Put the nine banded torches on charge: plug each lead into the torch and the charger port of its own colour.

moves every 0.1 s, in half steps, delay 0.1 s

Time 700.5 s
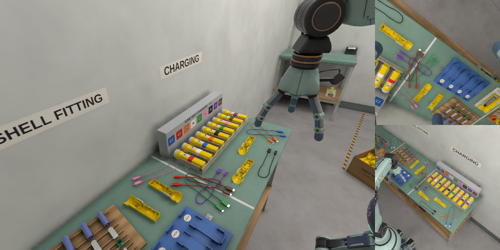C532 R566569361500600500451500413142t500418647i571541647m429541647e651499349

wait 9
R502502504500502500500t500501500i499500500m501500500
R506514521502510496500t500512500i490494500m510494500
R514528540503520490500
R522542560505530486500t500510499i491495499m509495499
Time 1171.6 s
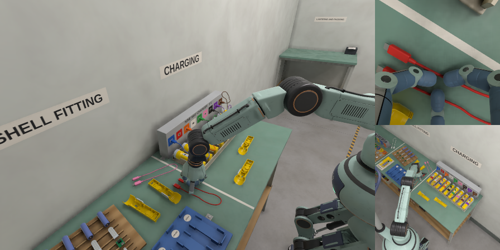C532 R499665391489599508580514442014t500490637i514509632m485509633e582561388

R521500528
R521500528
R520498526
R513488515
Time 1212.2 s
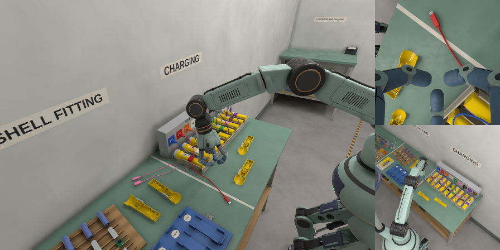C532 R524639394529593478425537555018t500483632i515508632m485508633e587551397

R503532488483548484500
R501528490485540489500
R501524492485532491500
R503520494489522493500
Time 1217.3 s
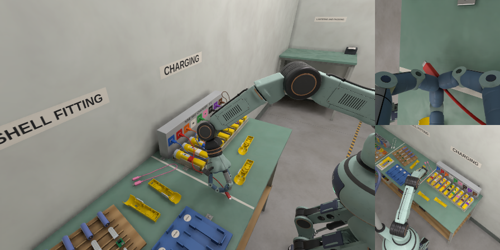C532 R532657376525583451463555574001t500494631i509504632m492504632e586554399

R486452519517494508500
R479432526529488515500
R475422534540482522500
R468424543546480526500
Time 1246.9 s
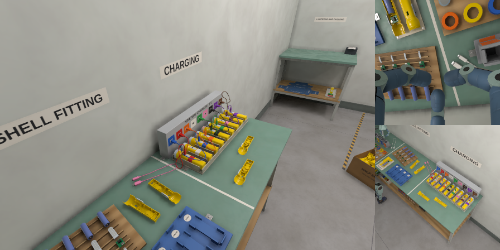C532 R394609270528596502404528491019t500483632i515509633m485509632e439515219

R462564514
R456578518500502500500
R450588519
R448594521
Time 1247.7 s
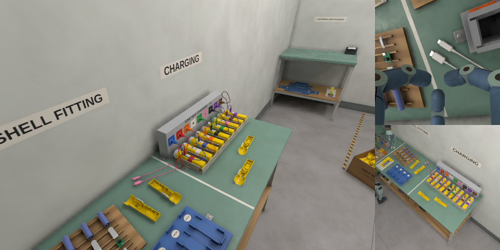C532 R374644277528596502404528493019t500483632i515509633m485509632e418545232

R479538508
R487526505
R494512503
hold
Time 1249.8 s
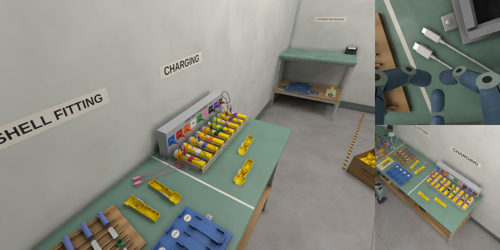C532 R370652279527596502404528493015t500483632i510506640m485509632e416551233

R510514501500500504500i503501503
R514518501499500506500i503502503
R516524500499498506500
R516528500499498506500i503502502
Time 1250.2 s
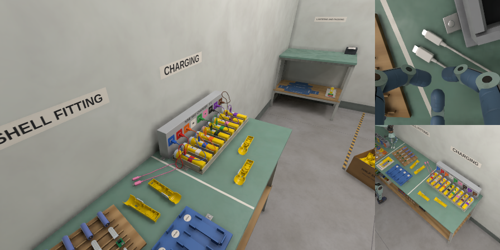C532 R372655279524597502403524493018t500483632i514508644m485509632e417550234

R514530501499498506500i503502502
R510530501i502501502
R504530502500500502500
R499522512
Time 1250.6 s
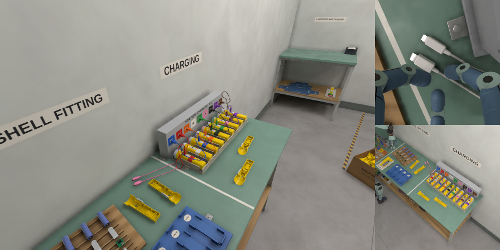C532 R374663279521598502403521492020t500483632i517510647m485509632e417550235

R500510524
R499504530
R499504534i500503501
R499504534i500504501
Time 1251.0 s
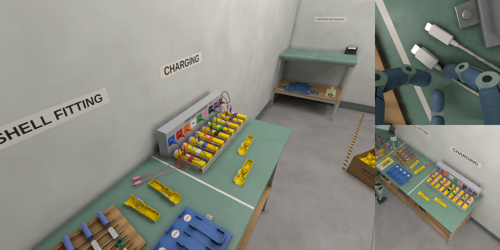C532 R374664285521598502403521492019t500483632i517508646m485509632e418555238

R499502534i500506502
R499502532i500507502
R499498528i500507502
R499492514
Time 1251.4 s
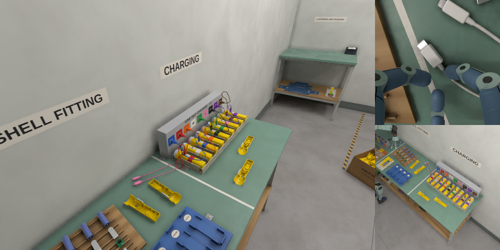C532 R374663291520598501402521492020t500483632i516511647m485509632e418558241

R500486502i501502501
R500486496i501497499
Ri500495499
Ri500496499
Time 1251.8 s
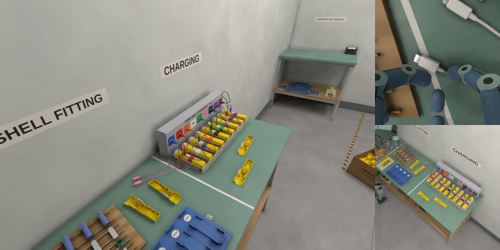C532 R374661292521598502403521492021t500483632i517512647m485509632e418557241

hold
R498500500500498498500t500501500i513506500m501499500
R500500496501490490500t500504498i512507498m505497497
R501498490502480482500t500500501i510505487m500499500
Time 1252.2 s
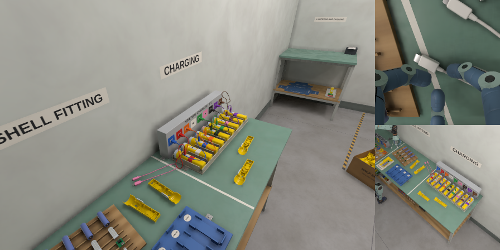C532 R374661292522598502403522490023t500483632i522513647m486509632e418558241

R501498486504472476500t500499501i503502486m499500501
R499498486507468473500t500498501i499500490
R501498488509470473500i494497496
R501500488508472477500i491495499m499501500
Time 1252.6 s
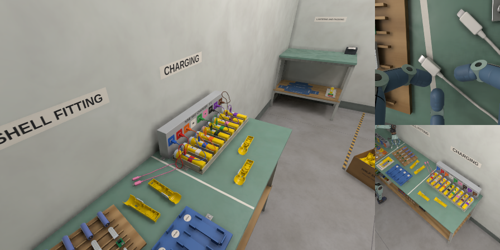C532 R375660289538592512413540471026t500483633i526515633m486508633e414562237

R501498488508478483500t500501499i498498499m502499499
R501498490505486488500t500505497i495497496m507496495
R500500496503492494500t500499500i496497500m499500500
Rt500498501i497498501
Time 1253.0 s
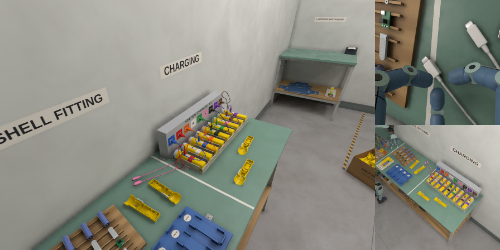C532 R375660287546586523423551461016t500486631i518511631m489506630e410563232

Ri498499502
Rt500501500i499499499m501500500
Rt500500501i498499500m500501500
R499504506t500499500i498499500
R501510512t500499500m499501501
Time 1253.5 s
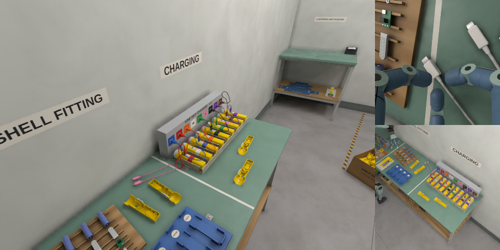C532 R375660288546586523423551461018t500484633i516509632m486508632e410563233

R502516516500498500500
R502520516
R501522510
R499520506
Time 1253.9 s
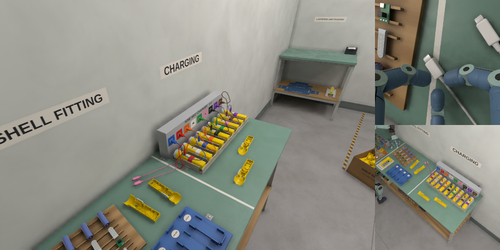C532 R375663291546586523424551460018t500483632i515509632m486509633e410566234

R500516502
R502512500
hold
R502506500
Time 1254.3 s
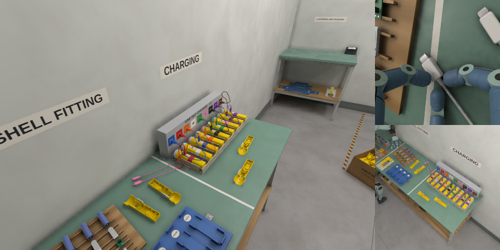C532 R375666291545586524424551460018t500483632i515508632m486508632e410569235

Ri500501501
hold
Rt500505500i496499501m504499501
hold
Rt500505500i496499500m504498500
Rt500504500i496498500m504498500
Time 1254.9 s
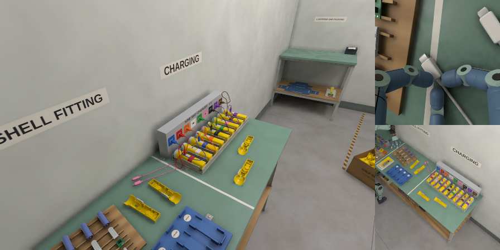C532 R375666291545586523424551460010t500487632i512506632m489506633e410569235

Rt500502500i496498500m504498500
Rt500499500i500501500m505498500
Rt500501500i498500499m502499499
Rt500503499i496498497m504498497
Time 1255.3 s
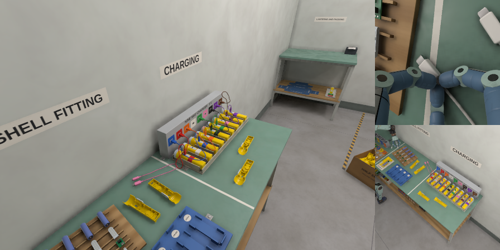C532 R375666291545586523424551460005t500489632i510505633m492504633e410569235

Ri495498497m504498496
Rt500503499
Rt500503499i495498497
Rt500504498i494497496m505497495
hold
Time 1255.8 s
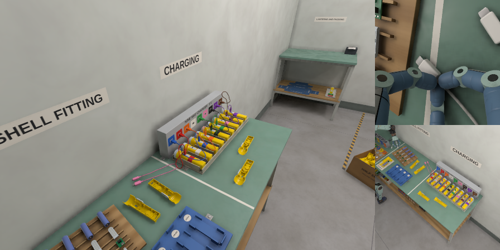C532 R376667291546586523424551460002t500491631i509504632m493503632e410569235

Rt500503499i493497496m507497495
R500498500t500504498i492497495m508497494
R500492500i491496494m508496494
R500484500t500504498m509496493
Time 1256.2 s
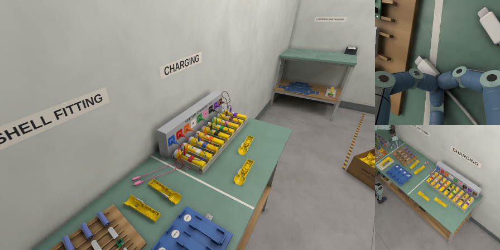C532 R375666291546586523424551460001t500492630i509504632m492503632e410569235

R500478500t500505497i490495493m510495492
R500472500i489495492m511495492
R500470500t500506496m512494491
R500474500t500507496i488494491
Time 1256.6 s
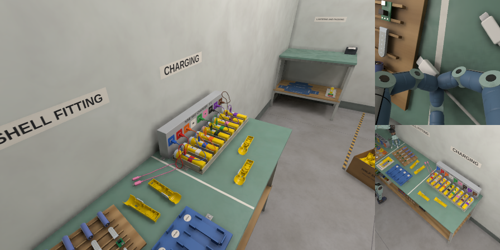C532 R376661291545586523424551460000t500493630i508504632m493503632e410565234

R500480500i487494490m513493490
R500490500m514493489
R500496500t500508495
hold
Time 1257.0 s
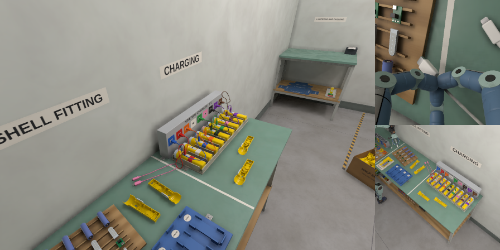C532 R376658291545586523424551460000t500493631i508504632m493503632e411563234

hold
R503478494500490502500
R503452490498478504500
R501430486495464506500
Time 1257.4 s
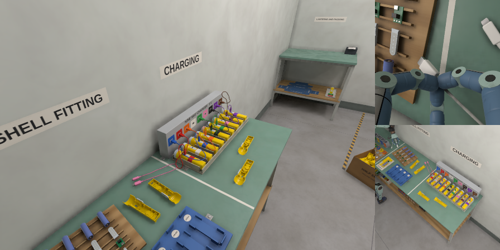C532 R376656291544586525425551458000t500493631i508504632m493504633e412560233

R501420486493454507500
R502408484491448509500
R504398480491446507500
R504394480496452504500
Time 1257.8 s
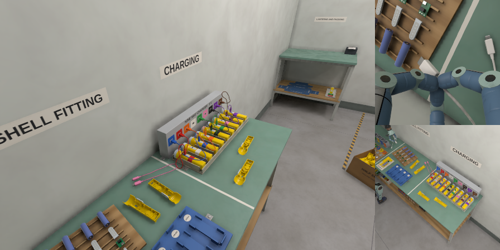C532 R375638288530590533440544433000t500493631i508504632m493504633e420538227

R504394480502458498500
R502398480507456495500
R502394480511450495500
R504394478512448497500
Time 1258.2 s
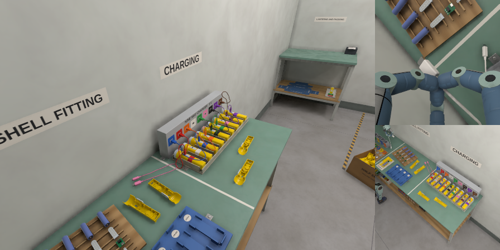C532 R376615284516589542468545416000t500493631i508504632m493504633e432520217

R506396480512450497500
R506396482510458499500
R508394483508466499500
R509398485508470499500
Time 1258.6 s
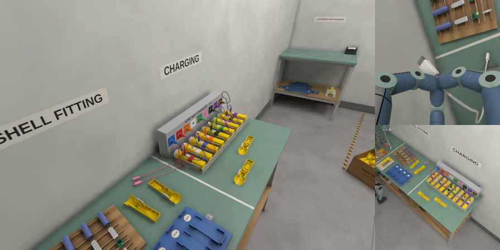C532 R377591280499585553501553415000t500493631i508504632m493504633e447507207

R511396487508468501500
R518396484510466503500
R524398480510466503500
R537406471504476500500
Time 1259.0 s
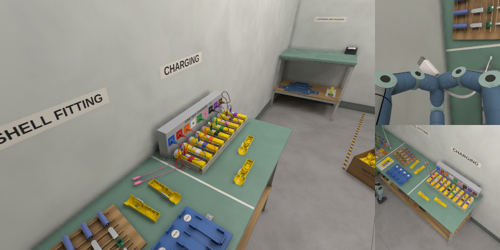C532 R379568277485581556521558422000t500493631i508504632m493504633e462499198

R548416464498486498500
R554434459492492497500
R556452459486498495500
R552466463487500493500
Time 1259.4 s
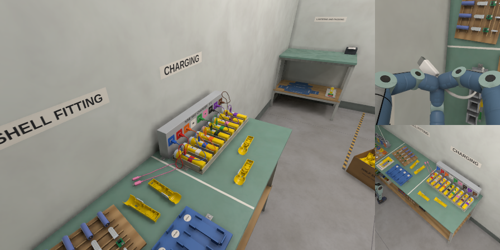C532 R388550269477581553532558425000t500493631i508504632m493504633e477496190

R541476468488502495500
R528486477492502497500
R520490484496500498500
R509496493
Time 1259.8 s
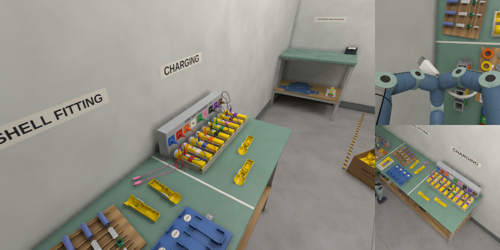C532 R398544262480586547533551421000t500493631i508504632m493504633e484495185

R502498498
hold
hold
hold
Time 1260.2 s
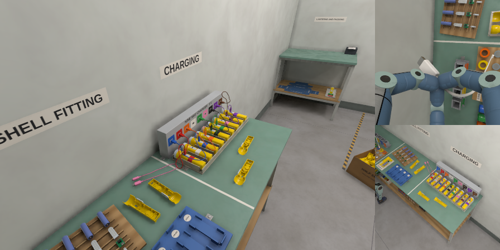C532 R399544261480586546534550420000t500493631i508504632m493504633e485495185

hold
hold
hold
hold
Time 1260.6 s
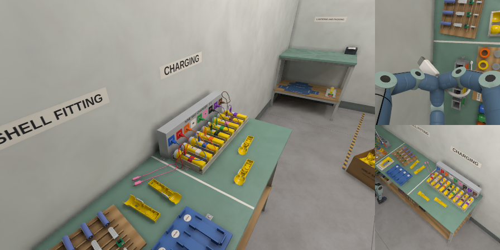C532 R399544261481586546534550420000t500493631i508504632m493504633e484495185

hold
hold
hold
hold
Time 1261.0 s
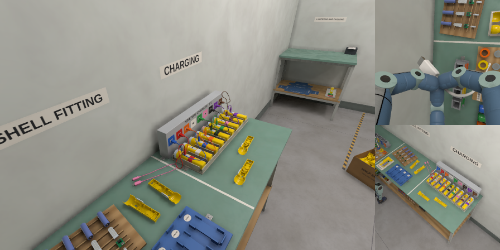C532 R399544261481586546534550420000t500493631i508504632m493504633e484495185

hold
hold
hold
B499498500
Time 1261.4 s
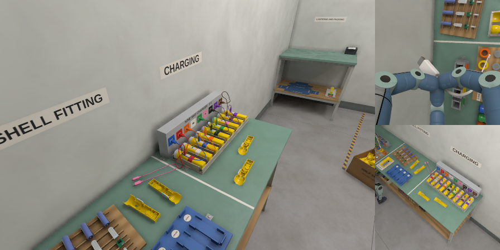C532 R399544261481586546534550420000t500493631i508504632m493504633e484495185

B499495500
B498493500
B497490501
B496488501
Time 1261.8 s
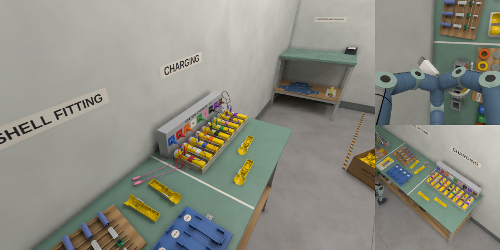C532 R401544262481586546534550420000t500493631i508504632m493504633e487495187

B496486500
B495484500
B495481501
B494479501
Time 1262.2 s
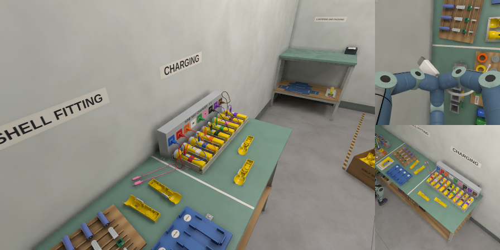C532 R405544265481586546534550420000t500493631i508504632m493504633e491495190

B494478501
B493475501
B492473501
R502500502 B491472501
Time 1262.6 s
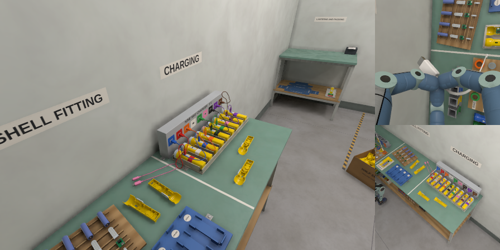C532 R413544272480586546534550421000t500493631i508504632m493504633e499495196

B491470501
B491469501
B491467501
B490466501
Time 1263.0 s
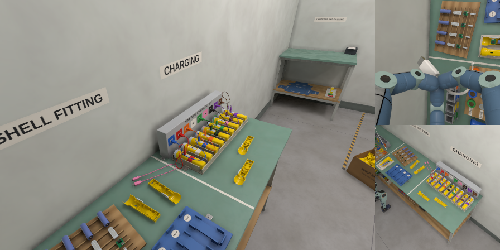C532 R424544280480586546534550421000t500493631i508504632m493504633e510495205

B490465501
B490464501
B489463502
B489462502
